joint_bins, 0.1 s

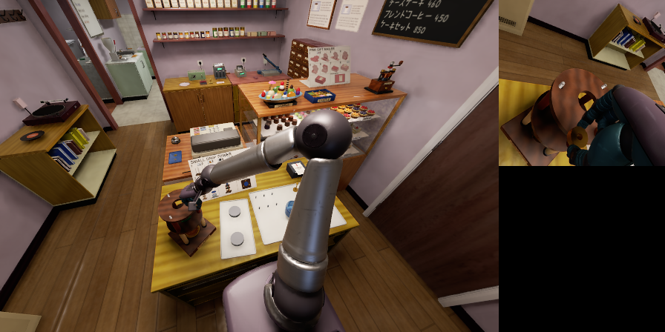R joints 26 33 58 116 -26 15 -14, 452 234 371, 0 0 -100, 55 83 0, 11, tips 15 30 124, 15 66 125, 7 45 62, -10 43 56, -22 41 51. Torso joints 908. Base. Camera 20 129 978, 68 -22 -70, -30 -95 0

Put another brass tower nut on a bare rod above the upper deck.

108 129 116 118 127 130 138 0 128 128 128 128 128 128 128 128 128 128 128 128 128 128 128 128 128 128 128
